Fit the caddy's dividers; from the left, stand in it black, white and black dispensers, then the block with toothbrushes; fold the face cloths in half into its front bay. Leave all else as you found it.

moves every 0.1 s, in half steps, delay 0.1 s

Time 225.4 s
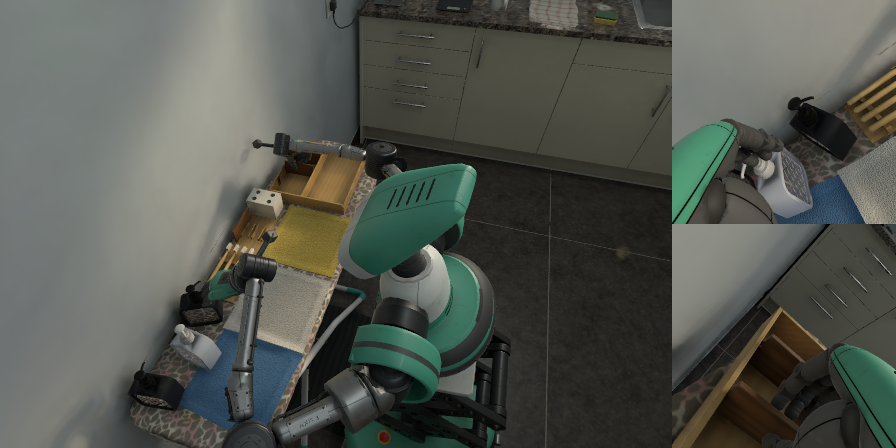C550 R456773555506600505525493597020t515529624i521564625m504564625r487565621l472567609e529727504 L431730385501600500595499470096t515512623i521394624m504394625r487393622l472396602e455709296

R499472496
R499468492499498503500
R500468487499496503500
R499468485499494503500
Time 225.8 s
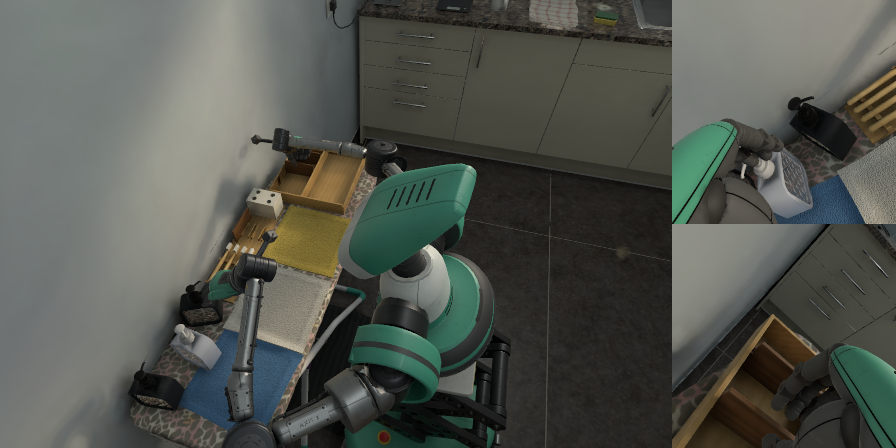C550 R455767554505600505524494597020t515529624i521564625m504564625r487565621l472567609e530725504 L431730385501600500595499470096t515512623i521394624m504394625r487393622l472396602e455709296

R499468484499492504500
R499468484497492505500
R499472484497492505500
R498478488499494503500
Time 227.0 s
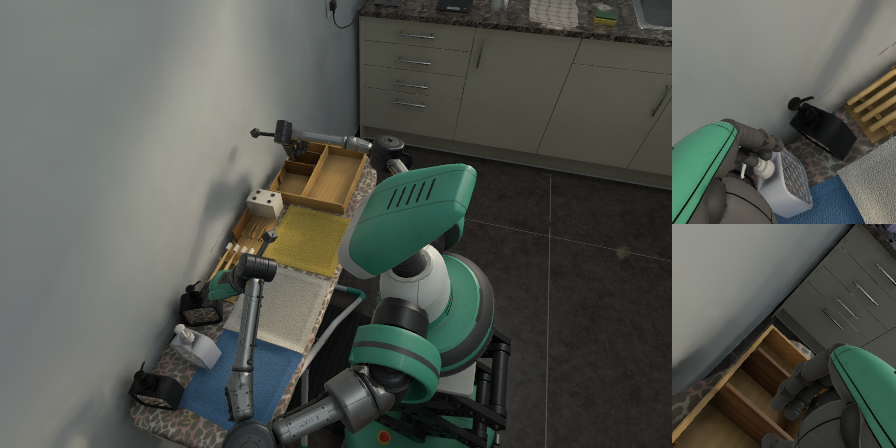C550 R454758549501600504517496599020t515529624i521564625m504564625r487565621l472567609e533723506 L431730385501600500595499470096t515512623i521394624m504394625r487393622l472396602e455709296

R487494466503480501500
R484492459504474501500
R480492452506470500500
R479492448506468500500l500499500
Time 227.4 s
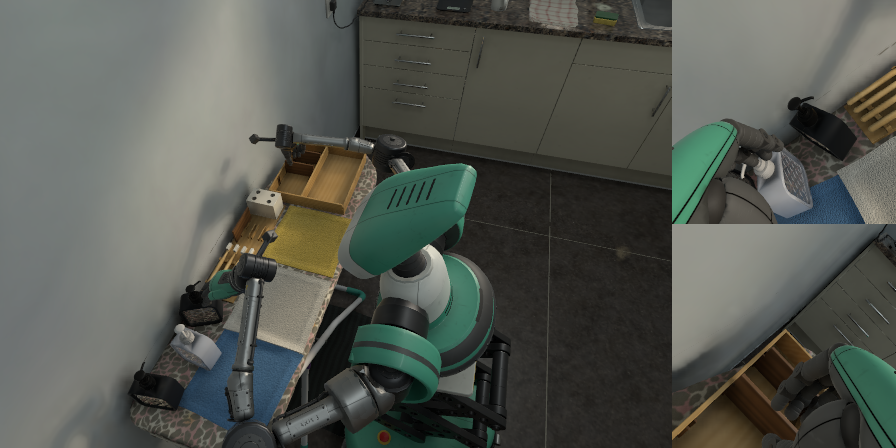C550 R452757543500600506503494600020t515529624i521564625m504564625r487565621l472567609e535723506 L431730385501600500595499470096t515512623i521394624m504394625r487393622l472396602e455709296

R479490448504466501500t500504499i500497499m500499499
R479490448504466501500t500499500i501500500m500501500
R478490446505466503500t500504499i500498499m500499500
R478492446505466503500t500499501i500500501r500499500
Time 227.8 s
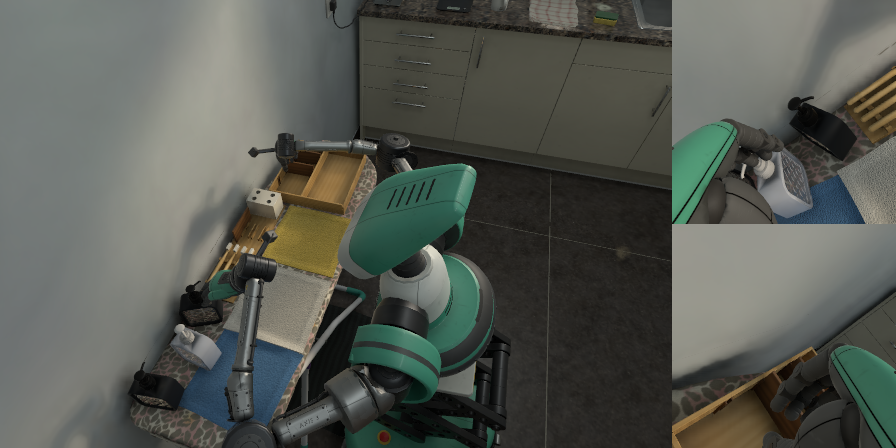C550 R447755532498599510479490597017t515531624i521563625m504564625r487565621l472566609e538723507 L431730385501600500595499470096t515512623i521394624m504394625r487393622l472396602e455709296

R476494447505466503500t501504500i500499500m500499500
R472496448505466503500t501510497i500495499m500498499
R468500449506468504500t500499500i500501500m500500501
R465502451506468506500i500501501m500500501
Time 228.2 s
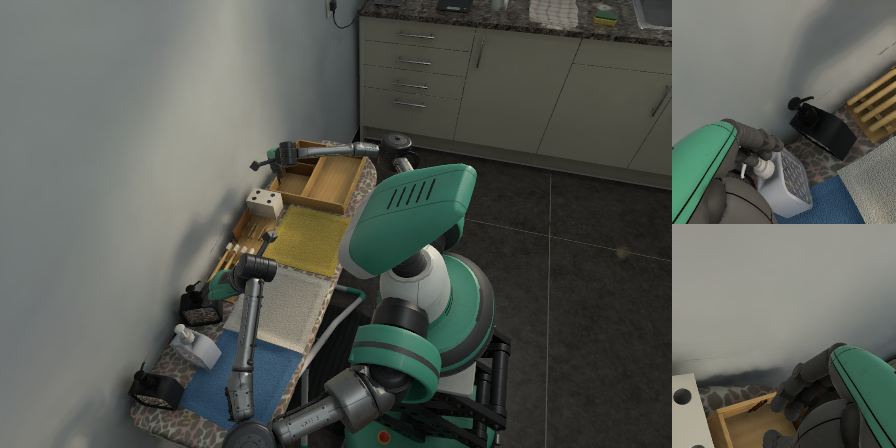C550 R441754520493599514454485587009t516537623i521560625m504563624r487564621l472566609e539723507 L431730385501600500595499470096t515512623i521394624m504394625r487393622l472396602e455709296

R465504451507468508500i500503501
R464504449507466508500
R464504449504466507500
R465504451504468507500l500499500
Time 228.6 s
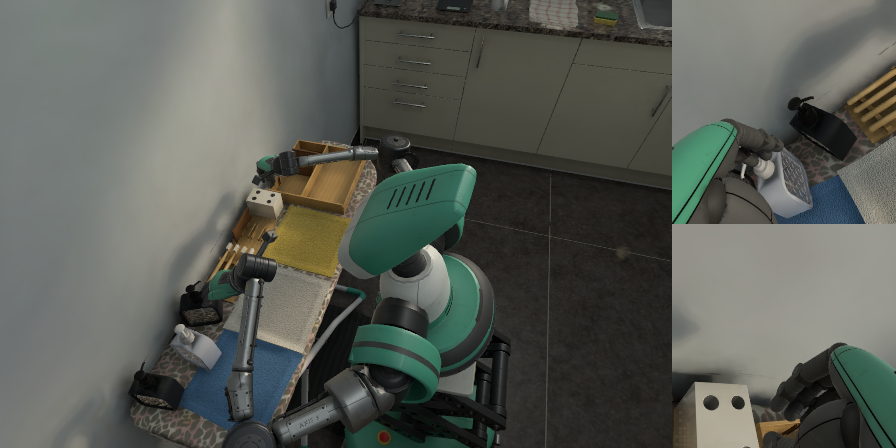C550 R434755511485598516438478575017t515531624i521563626m504563626r487564621l472566609e538724507 L431730385501600500595499470096t515512623i521394624m504394625r487393622l472396602e455709296

R465504451506468506500
R464504449507466508500
R465504451507466508500
R465506451504468507500i500499500m500499500r500499500
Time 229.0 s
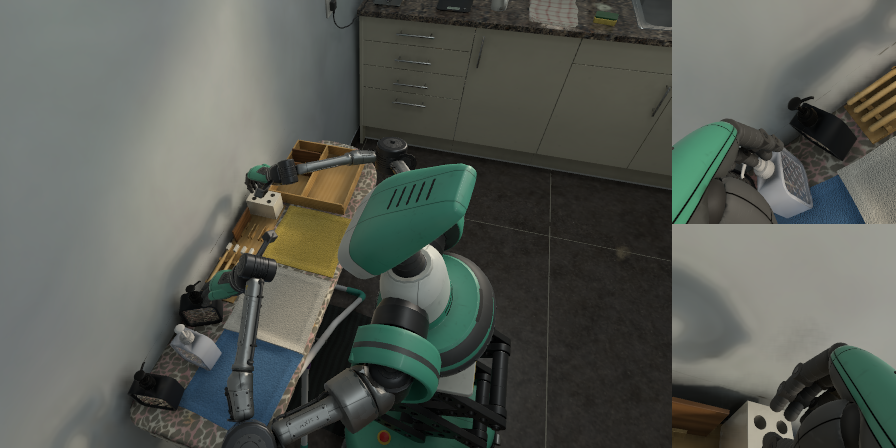C550 R425756500477596515423472557017t515531624i521563626m504563626r487564621l472565609e536726506 L431730385501600500595499470096t515512623i521394624m504394625r487393622l472396602e455709296

R465510452504468507500
R465514457505470509500
R469526464504478507500
R471536470502486506500
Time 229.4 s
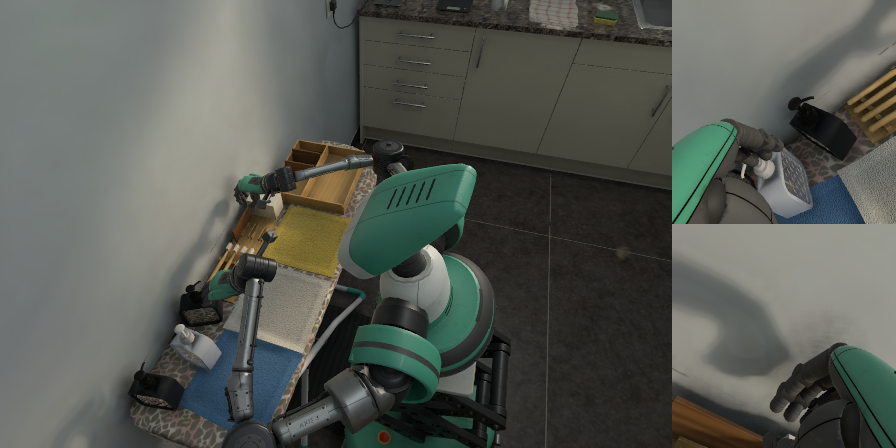C550 R417758490468594513413466535017t515531624i521562626m504562626r487563621l472565609e533728505 L431730385501600500595499470096t515512623i521394624m504394625r487393622l472396602e455709296

R479536480502492506500
R485528486
R492514494501498504500
R497504497
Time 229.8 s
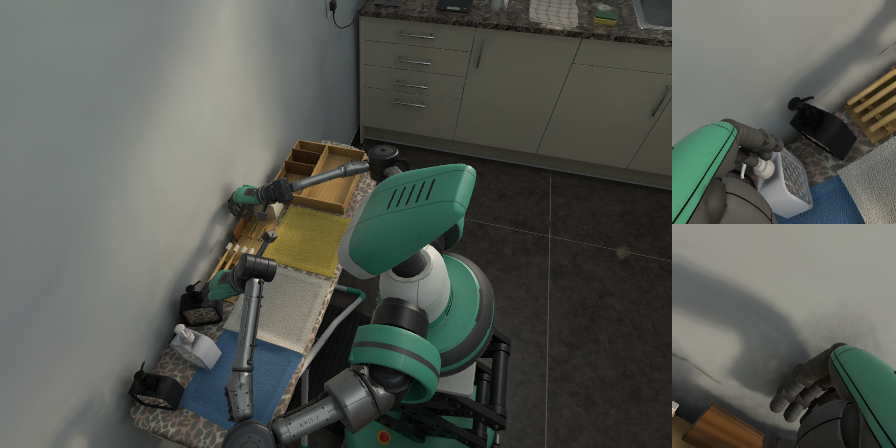C550 R413765486465593512412463530017t515531624i521562625m504562626r487563621l472565609e531731504 L431730385501600500595499470096t515512623i521394624m504394625r487393622l472396602e455709296

hold
hold
R502508499
R504516499
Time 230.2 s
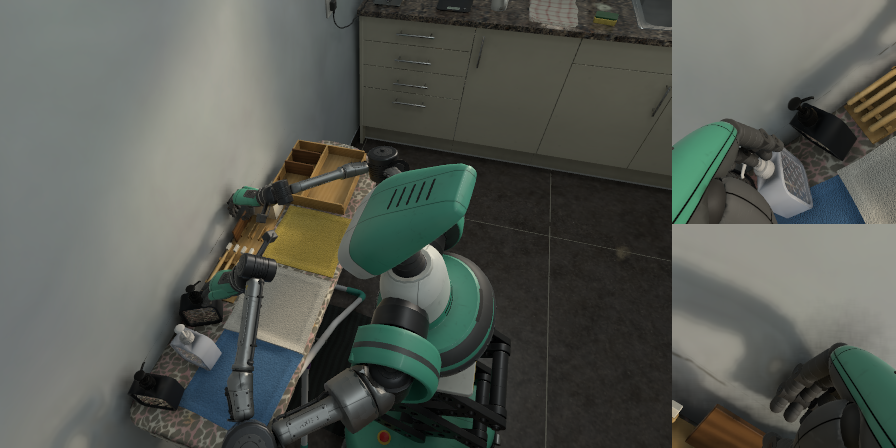C550 R412765485464592512412462529017t515531624i521562625m504562626r487563621l472565609e531732503 L431730385501600500595499470096t515512623i521394624m504394625r487393622l472396602e455709296

R504522499
R502520499
R500522500
R500522500
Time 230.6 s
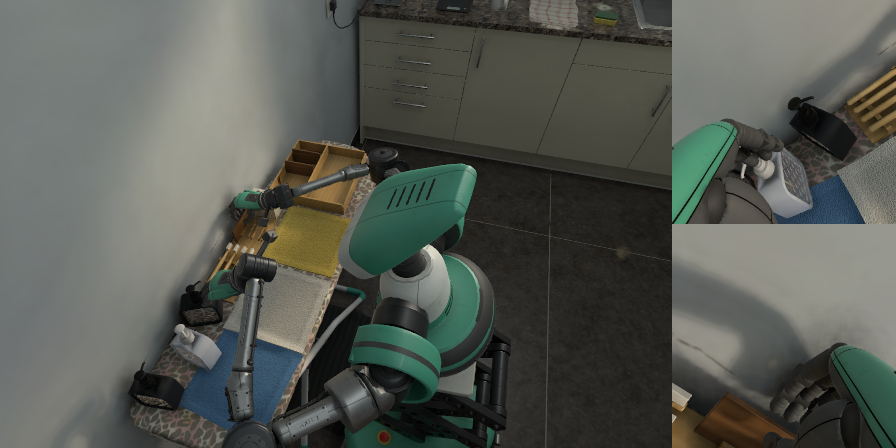C550 R413770485464593512412462529017t515531624i521562625m504562626r487563621l472565609e531733503 L431730385501600500595499470096t515512623i521394624m504394625r487393622l472396602e455709296

R500522500
R500520500
R500512500
hold
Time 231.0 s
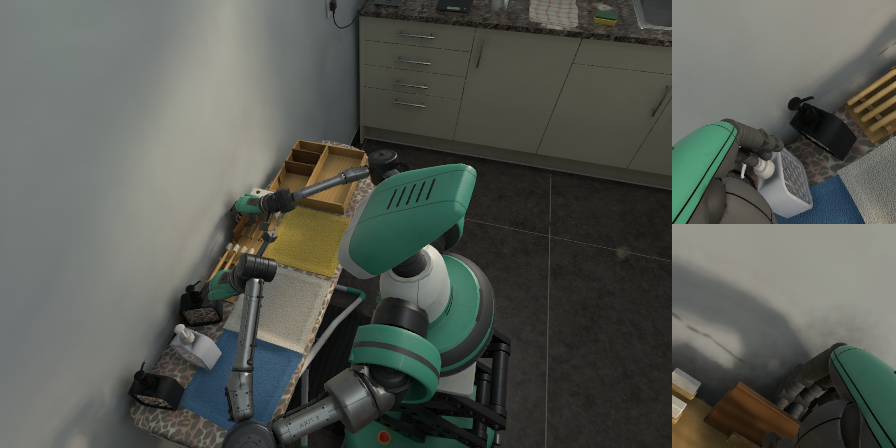C550 R413774485464593512412462529017t515531624i521562625m504562626r487563621l472565609e531734503 L431730385501600500595499470096t515512623i521394624m504394625r487393622l472396602e455709296

hold
Rt500502501i500497500m500496500r500498500l500498500
Rt500504501i500495500m500494500r500495500l500495500
Rt500505500i500494500m500494500
Rt500507500i500494500m500494500r500495500l500495500
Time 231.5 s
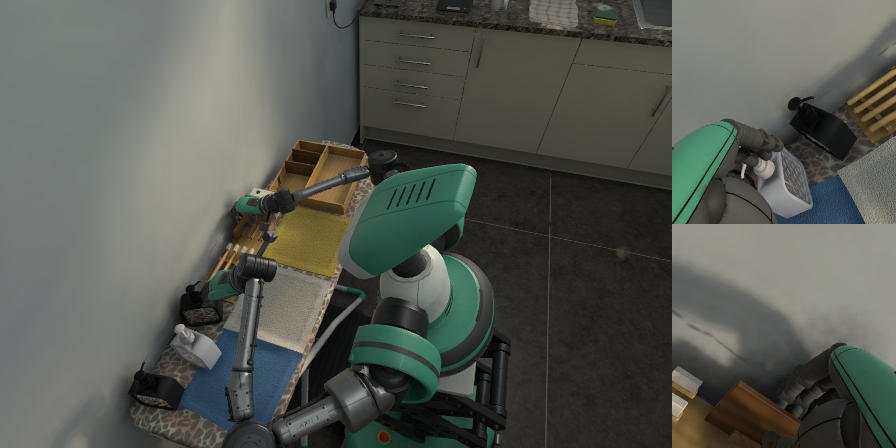C550 R412775485464593512412462529012t515532625i521560626m504559626r487561621l472563609e531735503 L431730385501600500595499470096t515512623i521394624m504394625r487393622l472396602e455709296

Rt500506500i500494500m500494500r500495500l500495500
Rt500504500i500494500r500495500l500495500
Rt500505498i500498499m500498499r500493500l500493500
Rt501510496i499496498m500498498r500499499
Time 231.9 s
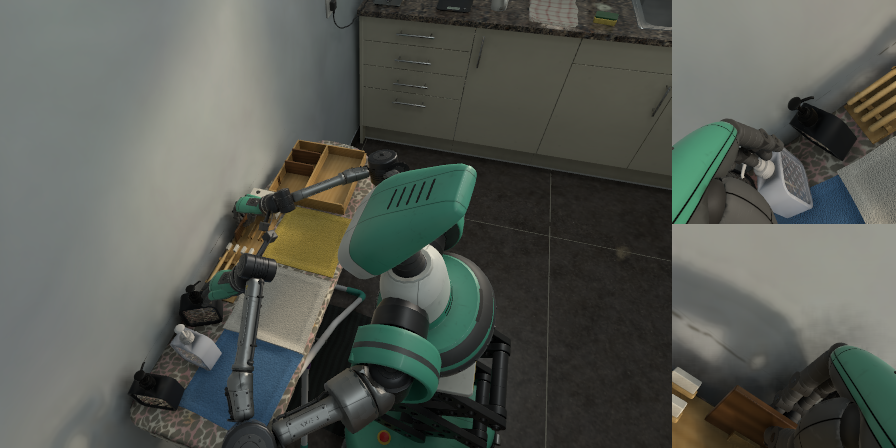C550 R412774485464592512412462529003t515536626i521554626m504554627r487555622l472557609e531735503 L431730384501600500595499470096t515512623i521394624m504394625r487393622l472396602e455709296

Rt501512495i499496497m500498497r500498499
Rr501498499l501500500
Rm500499499r500499500l501499500
hold
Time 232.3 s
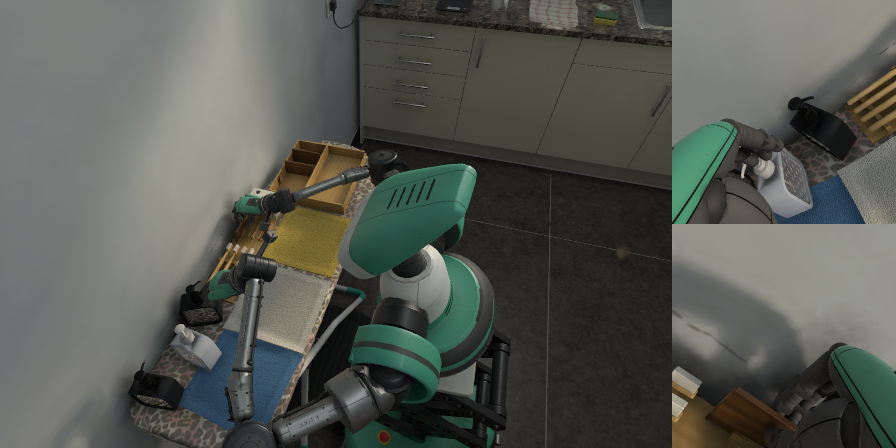C550 R413774485464593513412462529002t515536624i521553626m504554625r487554622l472553609e531735503 L431730384501600500595499470096t515512623i521394624m504394625r487393622l472396602e455709296

hold
hold
R500496500t502512496i500496498r501498499
R502492499t502513496i500495498m501497499r501497499
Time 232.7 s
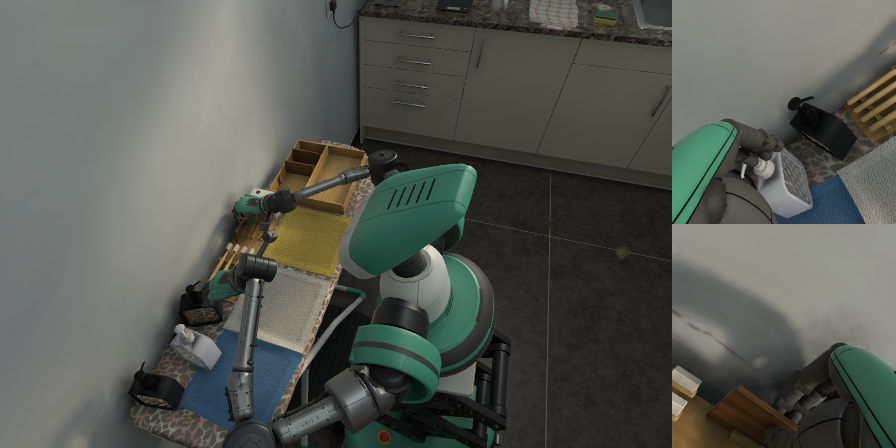C550 R413774485464593513412462529002t515537624i521554625m504554625r487554622l472553610e531735503 L431730385501600500595499470096t515512623i521394624m504394625r487393622l472396602e455709296

R502490499
R501490497r500498499
R501488497t501513496r500497499
R502488499
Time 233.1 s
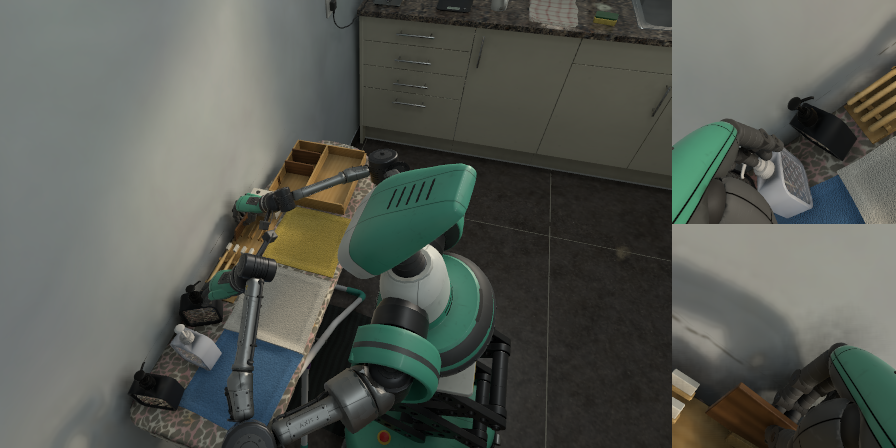C550 R413773485464593512412462529002t515537624i521554625m504554625r487554622l472552610e531734503 L431730385501600500595499470096t515512623i521394624m504394625r487393622l472396602e455709296

R500488500
R502488499
R504482499499500498500
R508474497499500496500
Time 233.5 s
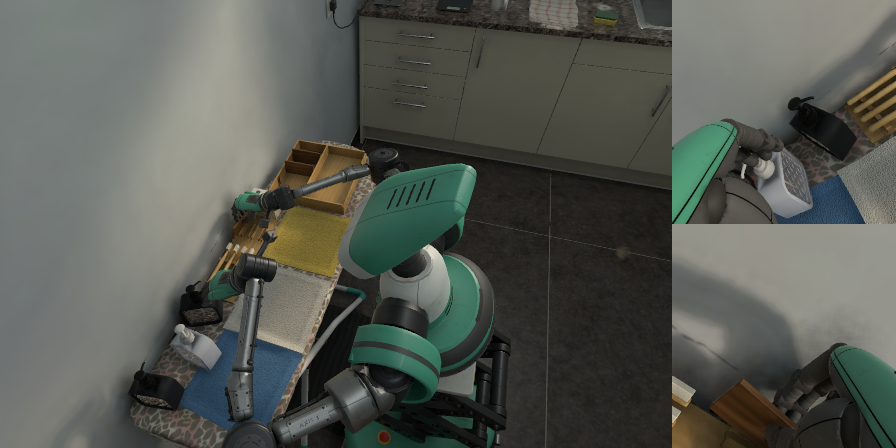C550 R413770485464593512412462529002t516538624i521555625m504554625r487553622l473552609e531733503 L431730385501600500595499470096t515512623i521394624m504394625r487393622l472396602e455709296

R512462498499500496500
R518456498498502494500
R526450502497510491500
R532448506494518487500
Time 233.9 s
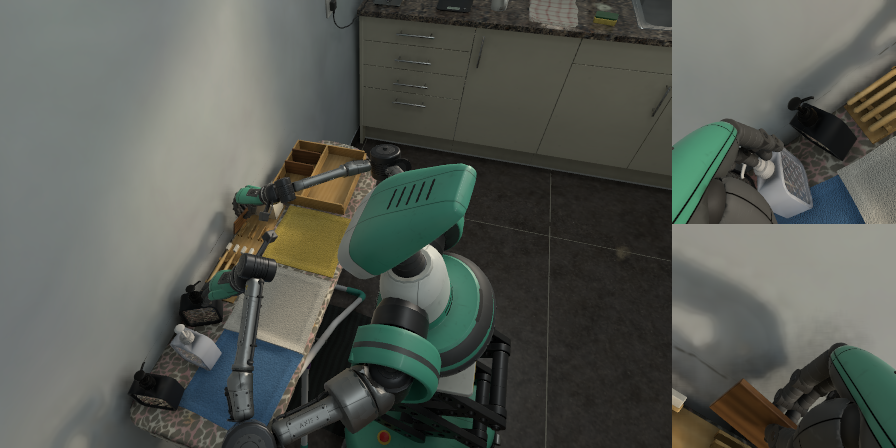C550 R417761485469594512412467533002t516538624i521555625m504554625r487552622l473552609e533729505 L431730385501600500595499470096t515512623i521394624m504394625r487393622l472396602e455709296

R537448509493524485500
R538452513493526485500t499511496i499493497m500498499l500499500
R535460518494526487500
R531472523494528489500
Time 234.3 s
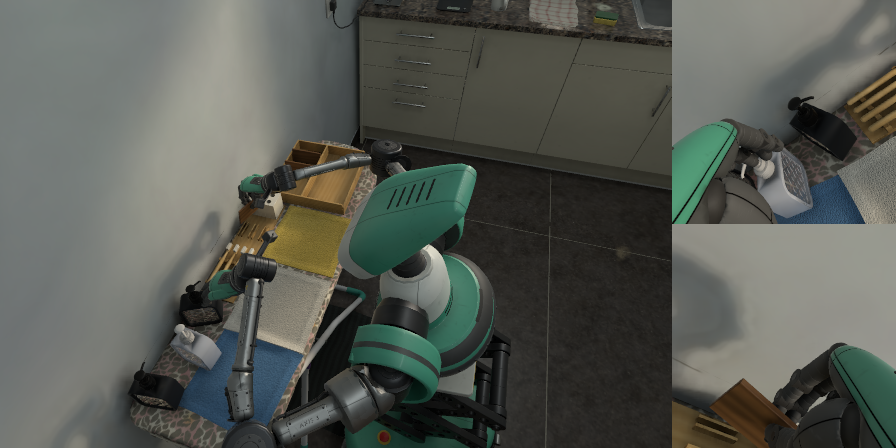C550 R424752487478597511415476547002t516538624i521555625m504554625r487552622l473551609e532726505 L431730385501600500595499470096t515512623i521394624m504394625r487393622l472396602e455709296

R526484529496530493500
R522494535496532495500
R521500537496532495500
R521500537497532497500
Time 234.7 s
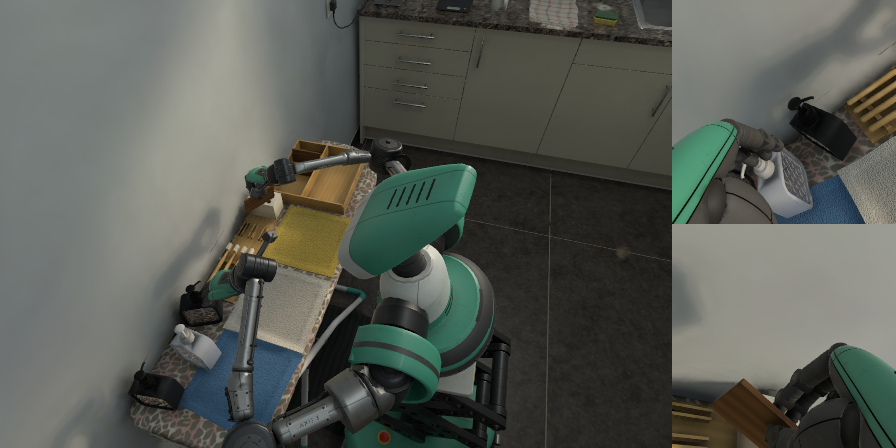C550 R430750493485598512427481565002t515538624i521555625m504554625r487552622l473551609e532724505 L431730385501600500595499470096t515512623i521394624m504394625r487393622l472396602e455709296

R521500539497532497500
R521500539497532497500i500493498r501498499
R521500537497532497500
R519500538497532497500
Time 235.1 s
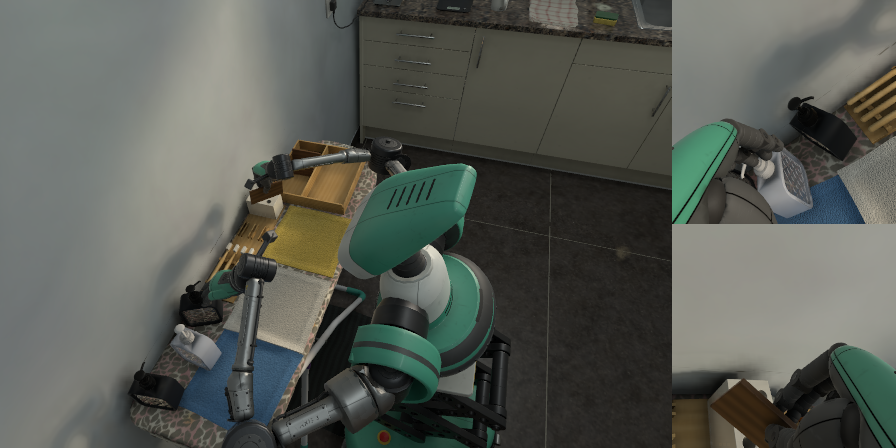C550 R435750502491599512446485583002t516538624i521555625m504554625r488552621l473551609e532724505 L431730385501600500595499470096t515512623i521394624m504394625r487393622l472396602e455709296

R519500538497532497500
R521498539497532497500
R521498537495532497500
R521500537495532497500
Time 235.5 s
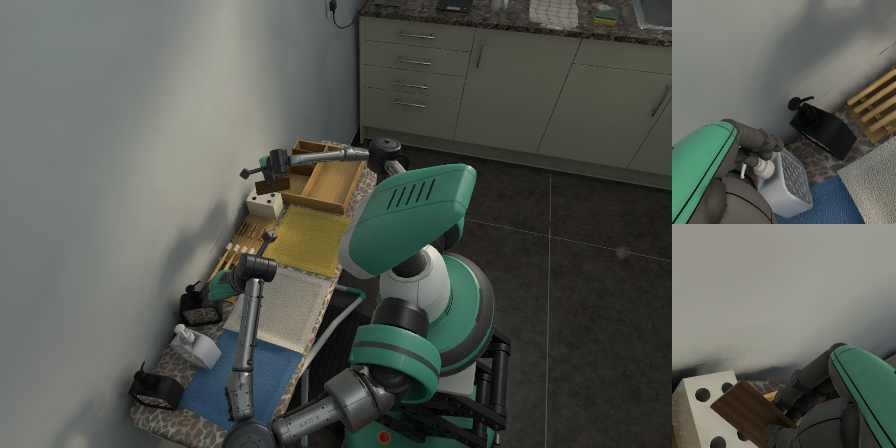C550 R439750510495599511463488592002t516538624i521555625m504554625r488552621l473551609e531724505 L431730385501600500595499470096t515512623i521394624m504394625r487393622l472396602e455709296

R520502540497532497500
R521504544497532497500
R520508548497532497500
R519510551499532498500e496488499
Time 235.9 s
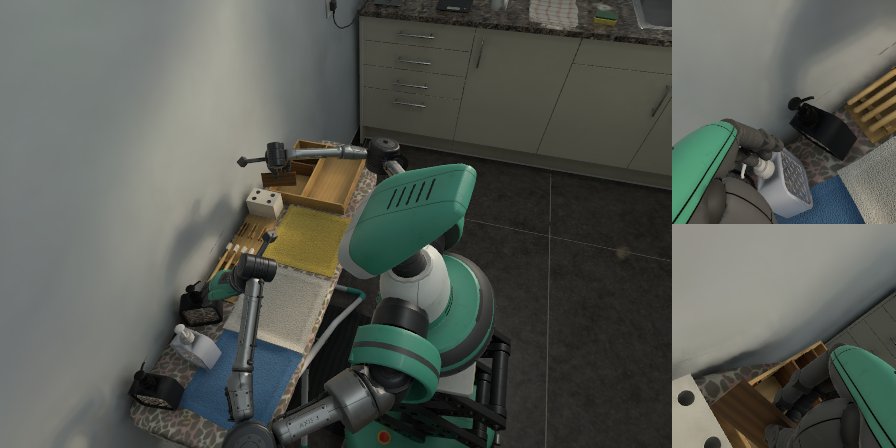C550 R444751520499600508489492599002t516538624i521555625m504554625r488552621l473551609e529723505 L431730385501600500595499470096t515512623i521394624m504394625r487393622l472396602e455709296

R519510551499532498500e494482500
R519510551499532498500e494486500
R519512551497532499500e491492499
R518514549497532499500e491490497
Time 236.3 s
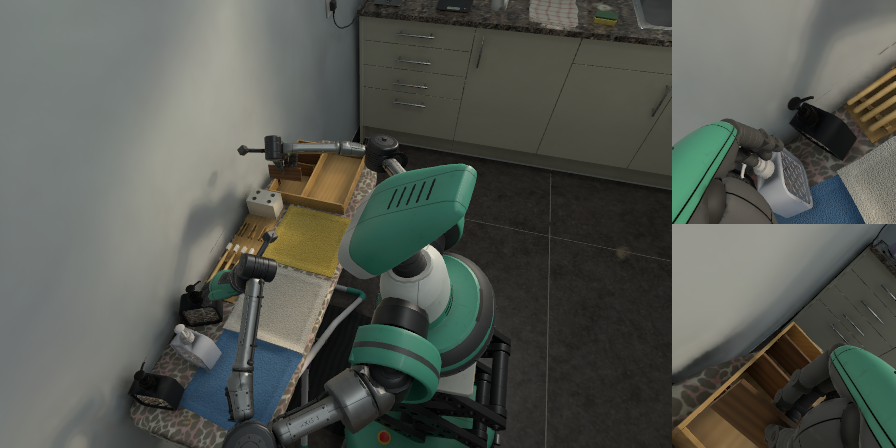C550 R447754529502600507509493599002t516538624i521555626m504554625r488552621l473551609e529721505 L431730384501600500595499470096t515512623i521394624m504394625r487393622l472396602e455709296

R516518543499526498500e492494496
R513524534500518500500
R507528521500508500500
R504524511
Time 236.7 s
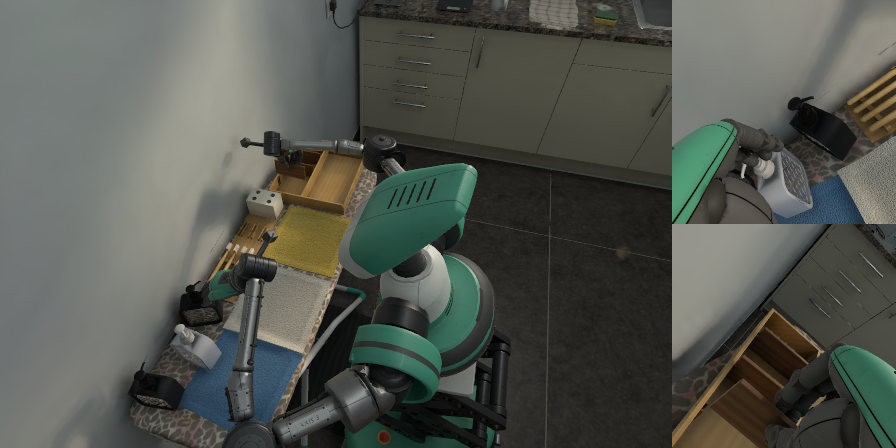C550 R450758537503600505525494597002t516538624i521555626m504554625r488552621l473551609e527720504 L431730385501600500595499470096t515512623i521394624m504394625r487393622l472396602e455709296

R502516506
hold
hold
hold
R499502498504498499500
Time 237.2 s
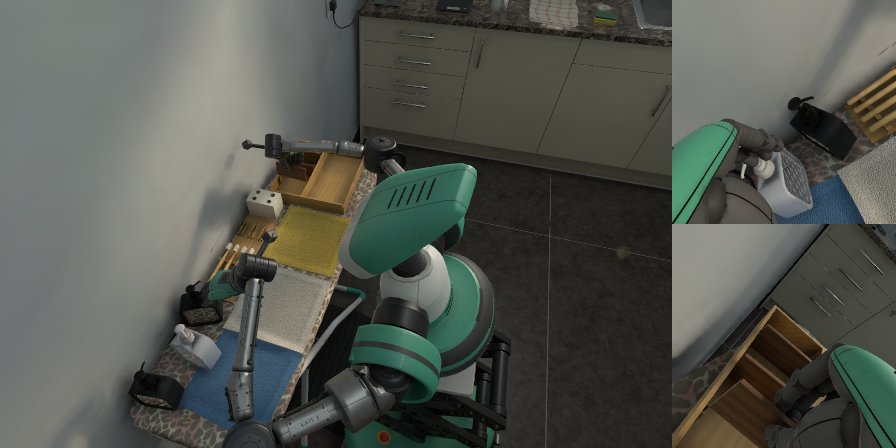C550 R451761538503600505525494597002t516538624i521555626m504554625r488552621l473551609e527721504 L431730385501600500595499470096t515512623i521394624m504394625r487393622l472396602e455709296

R497504499505496496500
R498508501504496494500t499511496m500499500r500498499
R498506501505496496500
R500506500505494496500
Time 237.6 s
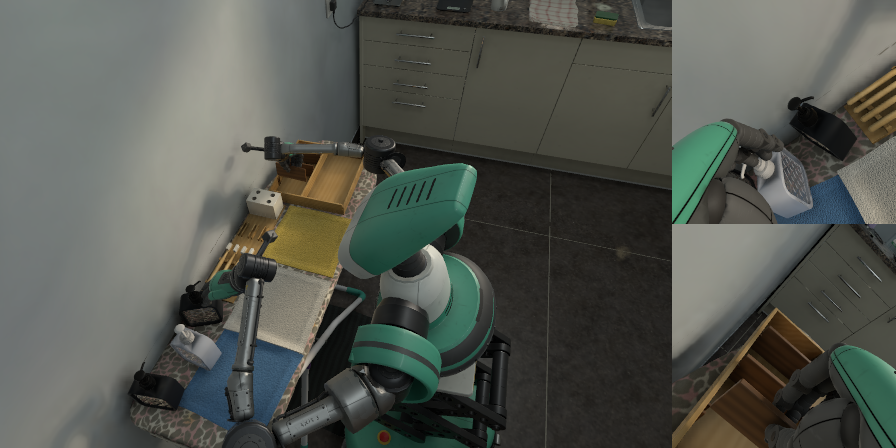C550 R450762538506600508523491597002t515538624i521555626m504554625r488552621l473551609e527722504 L431730385501600500595499470096t515512623i521394624m504394625r487393622l472396602e455709296

R500506500505494496500
R500504500
hold
hold
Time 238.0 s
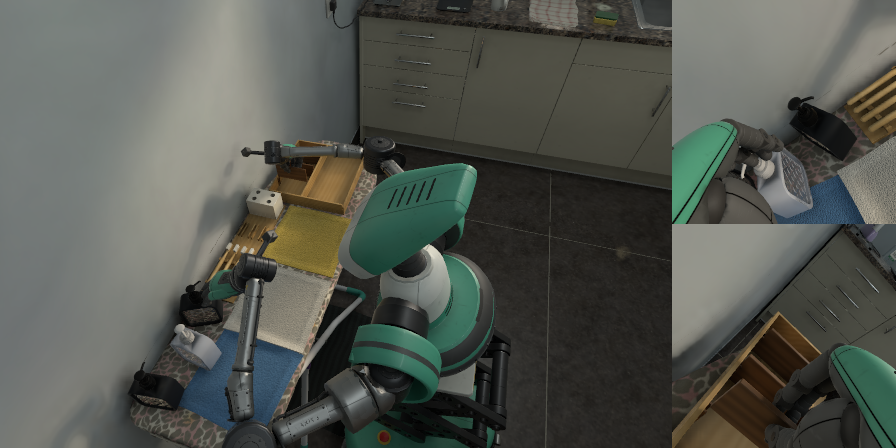C550 R450763538508599511520487597002t515538624i521555626m504554626r488552621l473551609e527722504 L431730385501600500595499470096t515512623i521394624m504394625r487393622l472396602e455709296

R500502500
R500506500
R500508500
R500508500
R500508500
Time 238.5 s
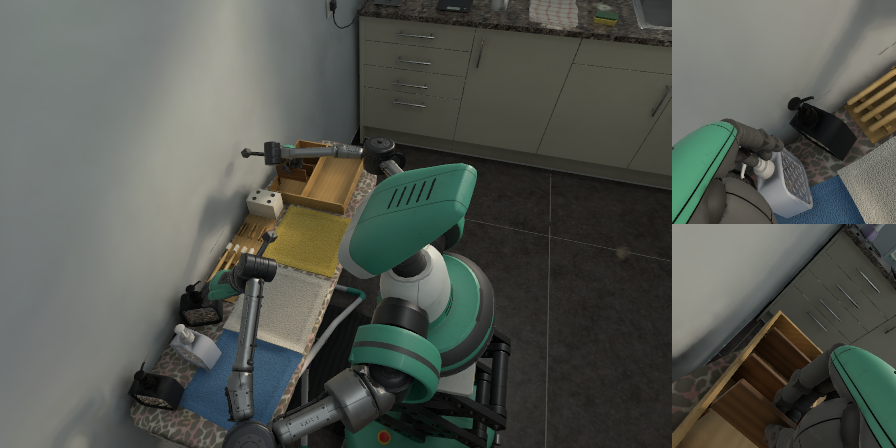C550 R450764538508599511520487597002t515538624i521555626m504554626r488552621l473551609e527722504 L431730385501600500595499470096t515512623i521394624m504394625r487393622l472396602e455709296

R500506500
R500506500
R499506498
R501504497
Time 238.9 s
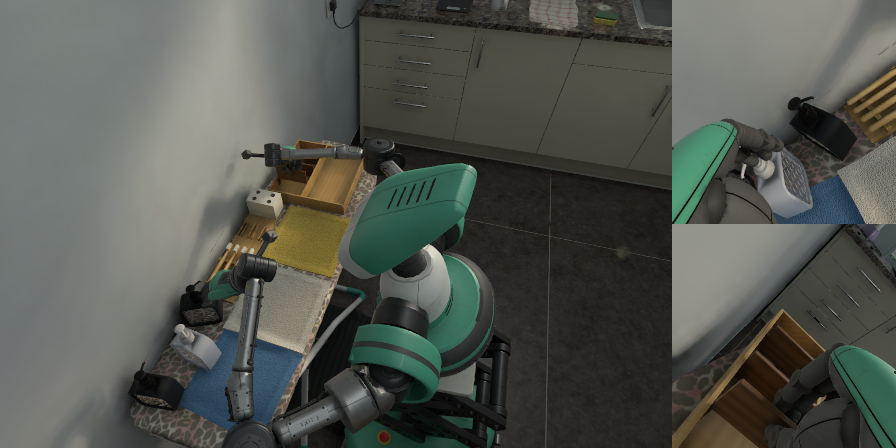C550 R450766539508599511520487597002t515538624i521555626m504554626r488552621l473551609e527723504 L431730385501600500595499470096t515512623i521394624m504394625r487393622l472396602e455709296

hold
hold
hold
R500502500
R500506500
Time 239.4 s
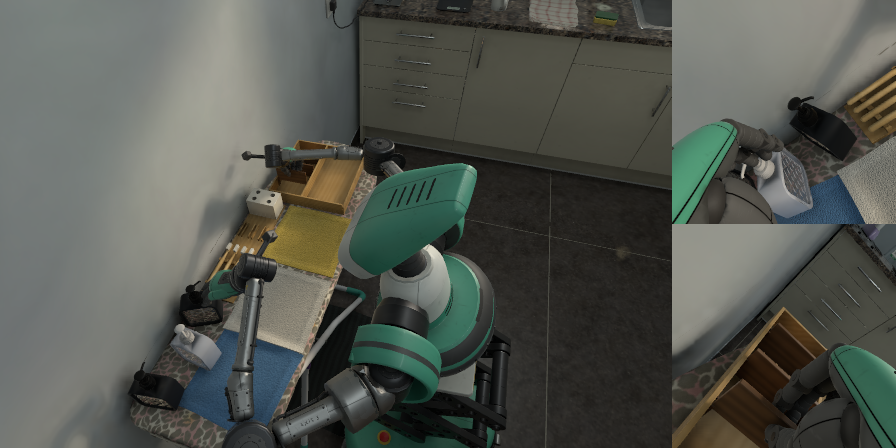C550 R450767538508599511520487597002t515538624i521555625m504554626r488552621l473551609e527723504 L431730385501600500595499470096t515512623i521394624m504394625r487393622l472396602e455709296

R500510500
R500512500
R500514500
R500514500
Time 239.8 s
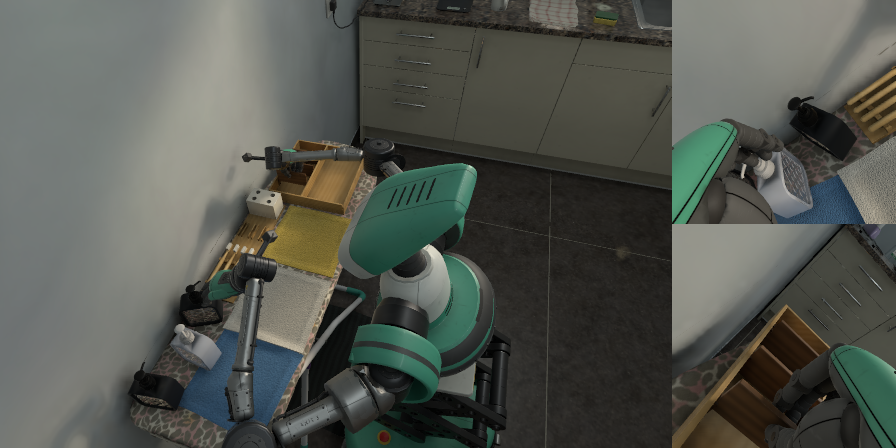C550 R450769538508599511520487597002t515538624i521555625m504554626r488552621l473551609e527724503 L431730385501600500595499470096t515512623i521394624m504394625r487393622l472396602e455709296

R500516500
R500516500
R502514499
R502512499
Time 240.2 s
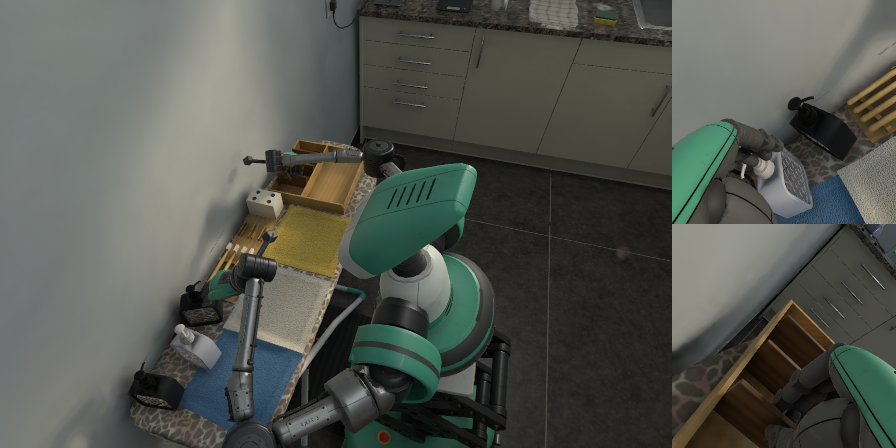C550 R450773539508599511520487597002t515538624i521555625m504554626r488552621l473551609e527725503 L431730385501600500595499470096t515512623i521394624m504394625r487393622l472396602e455709296

R500510500
R500508500
hold
hold
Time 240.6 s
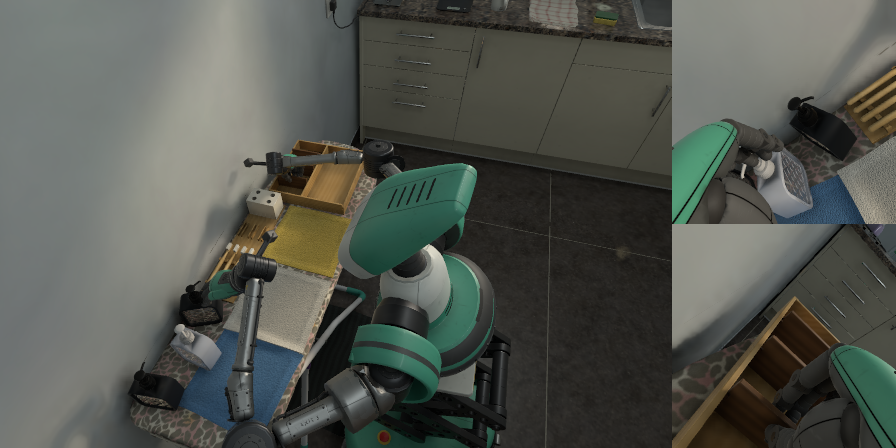C550 R450774538508599512520487597002t515538624i521555625m504554626r488552621l473551609e527726503 L431730385501600500595499470096t515512623i521394624m504394625r487393622l472396602e455709296

Rt498511496
hold
Rt498513495i499492497m500498499
R499504498t499519492i499489495m500496498r500497498
R500506500t500520492i499488495
R500508500t500520492i499487495m500495498l500499499
R500510500
